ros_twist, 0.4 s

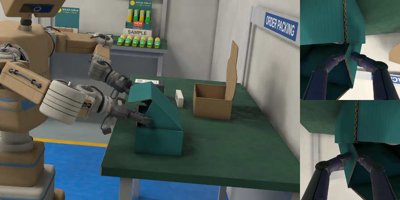R 472 -136 897, 87 35 -34, -38 93 0, 0, tips 0 -4 144, 0 9 146. L 473 130 896, 87 -37 -34, 39 92 0, 8, tips 0 10 145, 0 -15 147. Base. Camera 430 -1566 1347, 3 97 -26, 100 -1 8

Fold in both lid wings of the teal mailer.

right_twist: {linear: {x: 0.000, y: -0.001, z: 0.000}, angular: {x: 0.00, y: 0.00, z: 0.00}}
right_gripper: {position: 0.000}
right_thumb: {thumb_x: 0.000, thumb_y: -0.003, thumb_z: 0.002}
right_index: {index_x: 0.000, index_y: -0.003, index_z: -0.003}
left_twist: {linear: {x: -0.014, y: 0.002, z: 0.000}, angular: {x: 0.00, y: 0.00, z: -0.11}}
left_gripper: {position: 0.016}
left_thumb: {thumb_x: 0.000, thumb_y: 0.001, thumb_z: 0.002}
left_index: {index_x: 0.000, index_y: 0.006, index_z: 0.000}
cmd_vel: {linear: {x: 0.000, y: 0.000}, angular: {z: 0.000}}
